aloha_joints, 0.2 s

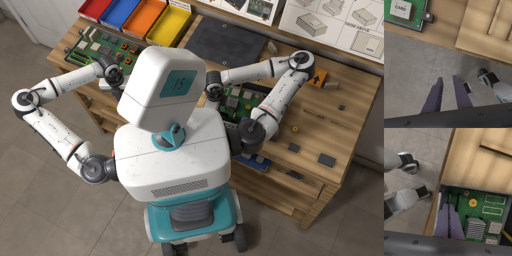R joints 92 51 -103 136 -97 81 25, 305 -179 50, 0 0 -100, 86 -51 0, 3. L joints 111 40 -113 111 -78 76 51, 421 170 108, 0 0 -100, -25 -97 0, 26. Torso joints 378. Base. Camera -433 -78 1448, 45 1 -89, -18 -98 -10
[1.943, 0.703, -1.980, 1.933, -1.354, 1.327, 0.889, 0.20, 1.612, 0.898, -1.797, 2.371, -1.695, 1.419, 0.439, 0.02, 0.378, 0.000, 0.000, 0.000]

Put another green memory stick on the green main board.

[1.940, 0.700, -1.981, 1.928, -1.353, 1.327, 0.887, 0.20, 1.596, 0.895, -1.841, 2.361, -1.738, 1.385, 0.440, 0.00, 0.378, 0.000, 0.000, 0.000]
